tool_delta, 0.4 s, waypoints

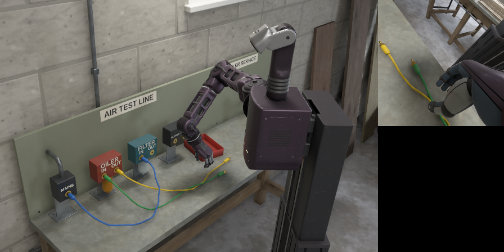R 91 984 1479, -11 96 26, 93 19 -31, 30, tips 13 18 104, 18 60 105, 3 60 105, -10 61 102, -23 63 92. Base. Camera 1096, 2 48 88, 100 -3 0

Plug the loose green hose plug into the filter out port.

R545552520472500546501t500499500l500500500 B500501500
